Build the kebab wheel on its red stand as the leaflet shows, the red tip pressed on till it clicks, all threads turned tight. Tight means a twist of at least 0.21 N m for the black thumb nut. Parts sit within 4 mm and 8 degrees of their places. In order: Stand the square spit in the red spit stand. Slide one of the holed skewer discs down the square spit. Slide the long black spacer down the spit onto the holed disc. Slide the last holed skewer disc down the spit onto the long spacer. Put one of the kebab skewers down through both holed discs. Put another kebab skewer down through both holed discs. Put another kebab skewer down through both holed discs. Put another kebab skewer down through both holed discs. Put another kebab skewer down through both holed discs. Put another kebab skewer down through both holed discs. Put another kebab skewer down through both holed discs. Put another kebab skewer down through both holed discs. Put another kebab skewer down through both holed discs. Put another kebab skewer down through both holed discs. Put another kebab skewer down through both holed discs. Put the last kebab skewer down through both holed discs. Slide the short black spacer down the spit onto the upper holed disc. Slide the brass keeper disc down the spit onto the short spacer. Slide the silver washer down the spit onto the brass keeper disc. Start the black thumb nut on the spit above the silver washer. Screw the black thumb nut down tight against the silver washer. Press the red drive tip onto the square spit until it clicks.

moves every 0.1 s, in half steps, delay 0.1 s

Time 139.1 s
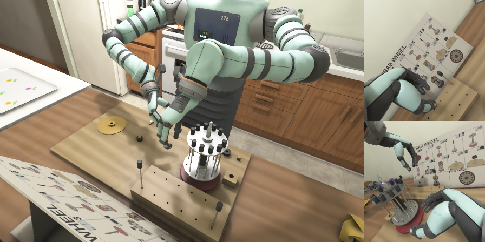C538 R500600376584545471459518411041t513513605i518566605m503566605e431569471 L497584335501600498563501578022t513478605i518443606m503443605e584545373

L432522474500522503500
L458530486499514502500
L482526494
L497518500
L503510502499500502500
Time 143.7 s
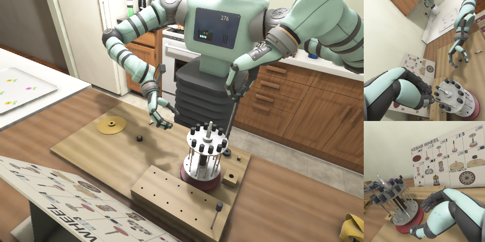C538 R500600376584545471459518411041t513513605i518566605m503566605e431569471 L537556349499600499598501520005t513469605i518454605m503450606e624538377

L496500509494500498500
L497506508493500500500
L500514507
L501512506
L500504503
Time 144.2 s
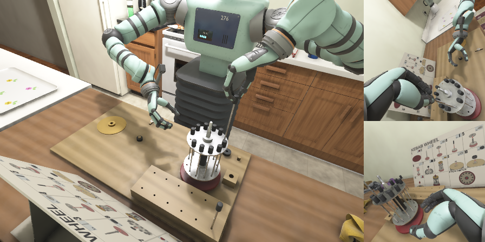C538 R500600376584545471459518411041t513513605i518566605m503566605e431569471 L536559350500600496598501520005t513469605i518454605m503450606e624539378

hold
hold
hold
hold
L499526502
L499558502499500502500
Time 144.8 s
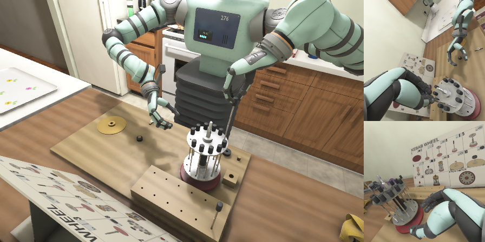C538 R500600376584545471459518411041t513513605i518566605m503566605e431569471 L536559349500600496598501520005t513469605i518454605m503450606e624539378

L499578502
L500586503
L500578503
L500558503
L498530503
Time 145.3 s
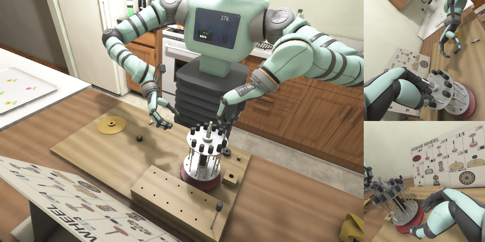C538 R500600376584545471459518411041t513513605i518566605m503566605e431569471 L536580349499600496598502520005t513469605i518454605m503450606e626550380

L498508503
L500498503
hold
hold
hold
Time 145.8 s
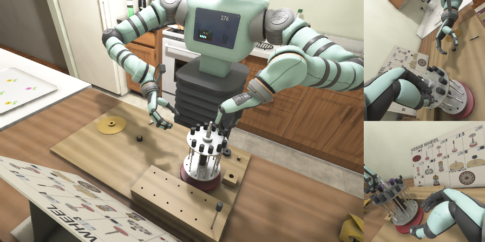C538 R500600376584545471459518411041t513513605i518566605m503566605e431569471 L536584349499600496598502520005t513469605i518454605m503450606e627553380

L500514503
L500528503
L499518502
hold
hold
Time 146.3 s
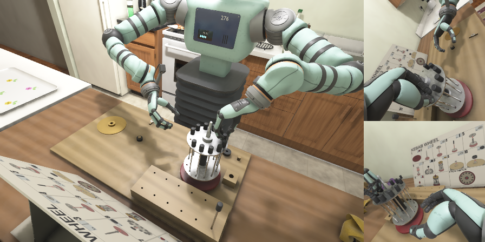C538 R500600376584545471459518411041t513513605i518566605m503566605e431569471 L536589349499600496598502520005t513469605i518454605m503450606e627555381

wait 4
L499496504
hold
hold
hold
Lt500498499m500502499
Lt499500500i500501500m500501500
L499498502t500501500i500499500m500499500
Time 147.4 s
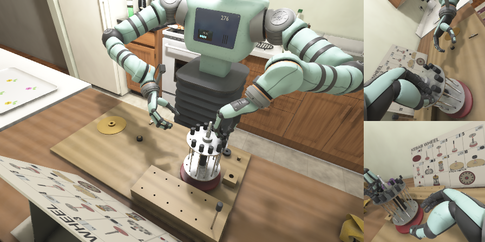C538 R500600376584545471459518411041t513513605i518566605m503566605e431569471 L536588349499600496598502520005t513470605i518454605m503450606e627555381

Lt500502500i500498500m500498500
Lt500502500i500497500m500497500
Lt500503500i500496500m500497500
Lt500507500i500491501m500494500
Li500492500m500496499
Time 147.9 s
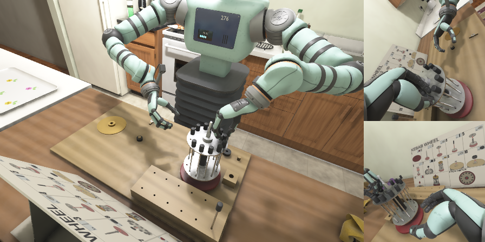C538 R500600376584545471459518411041t513513605i518566605m503566605e431569471 L536589349499600496598502520012t513473605i518451605m503446606e626555381

Lt500504500
hold
hold
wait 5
L500490503
L500478503
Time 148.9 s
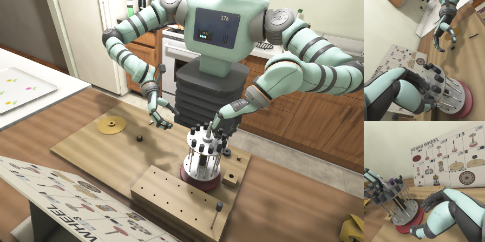C538 R500600376584545471459518411041t513513605i518566605m503566605e431569471 L536589349499600496598502520022t513478605i518444605m503443605e626555381

L504468485500496500500
L509464452500486500500
L512474424502476501500
L512490404503470500500
L502502394503466500500
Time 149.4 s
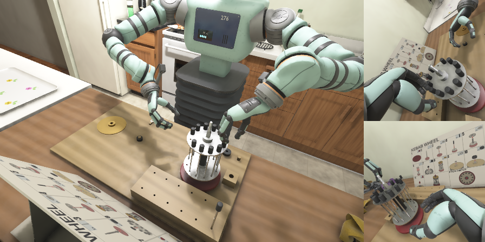C538 R500600376584545471459518411041t513513605i518566605m503566605e431569471 L538582337499600497595502532022t513478605i518444605m503443605e624552379

L486506392502464501500
L470510397500464500500
L455510403500466500500
L453518422500472500500
L466530449498480499500
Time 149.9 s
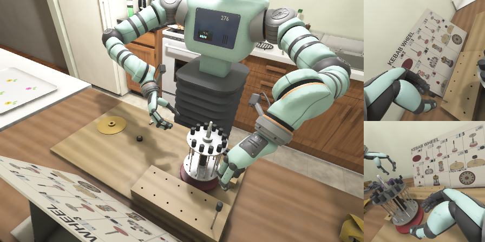C538 R500600376584545471459518411041t513513605i518566605m503566605e431569471 L531585308499600501580500560022t513478605i518444605m503443605e604551373

L482530474496488499500
L494522491m500501500
L502514501
hold
hold
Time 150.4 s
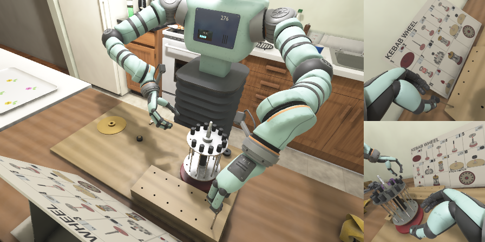C538 R500600376584545471459518411041t513513605i518566605m503566605e431569471 L527592303500600500576500566022t513478605i518444605m503444605e593553373

hold
L499508504t500494499i500504500m500505500
L499520504
L501520506500498500500t500494500i500504500m500505500
L502514504i500504500m500505500
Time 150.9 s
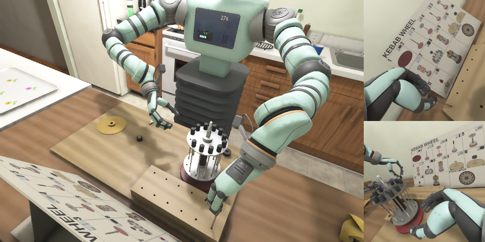C538 R500600376584545471459518411041t513513605i518566605m503566605e431569471 L527595303500600500575500566014t513474604i518447605m503448605e593554373

L500506503500500500500t500497500i500504500m500505500
Lt500495500i500504500m500505500
Lt499500500i500505500
Lt500497499i500501499m500501499
hold
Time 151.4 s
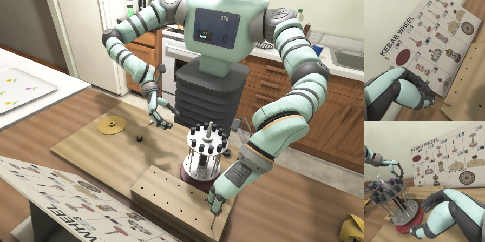C538 R500600376584545471459518411041t513513605i518566605m503566605e431569471 L527597303500600500575500566008t513472605i518452606m503453606e592555374

L502494504
L502480504
L500464503
L500446503
L501432506
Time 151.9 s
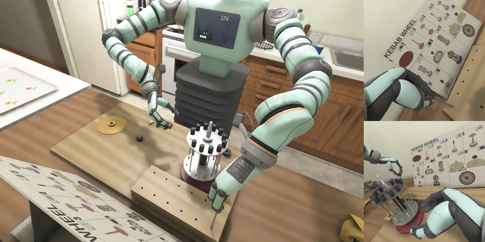C538 R500600376584545471459518411041t513513605i518566605m503566605e431569471 L527592303500600500575500566007t513471605i518450605m503452605e593553373

L497412510
L496398519500502500500
L490396533500504500500
L485404549500506500500
L479416567500508500500
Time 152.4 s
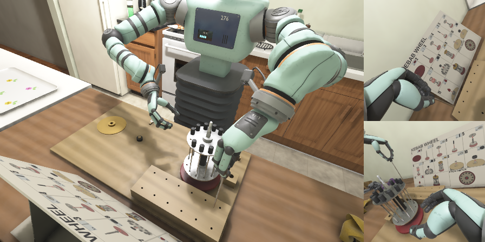C538 R500600376584545471459518411041t513513605i518566605m503566605e431569471 L525568308500600499576501565007t513471604i518450605m503452605e595543372

L474430581503508500500
L470442590503510500500
L469452594502512501500
L467458598502512501500
L468466596501510498500
